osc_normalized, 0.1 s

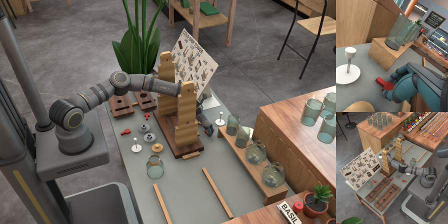R 656 -63 14, 22 3 -97, 13 -99 0, 20, tips 13 22 104, 17 55 105, 3 56 105. Base. Camera 169 -904 1011, 24 70 -67, 94 -34 -3

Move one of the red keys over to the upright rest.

[0.000, 0.000, 0.031, 0.000, 0.000, 0.000, 0.86, 0.000, 0.000, 0.000, 0.000, 0.000, 0.000, 0.000, 0.000, 0.000, 0.000, 0.000, 0.000]
